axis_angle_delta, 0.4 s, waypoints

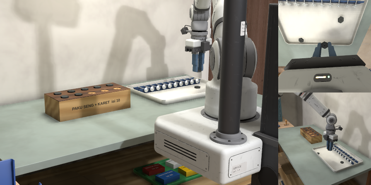R 543 -322 113, 0 0 -100, 10 -100 0, 22. Base. Camera -813 948 506, 78 -56 -26, -58 -81 0

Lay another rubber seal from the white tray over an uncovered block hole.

position: 1.5 15.0 0.4; rotation: 0.12 0.03 -0.99 1.8; gripper: 1.7
base: 0.0 0.0 0.0
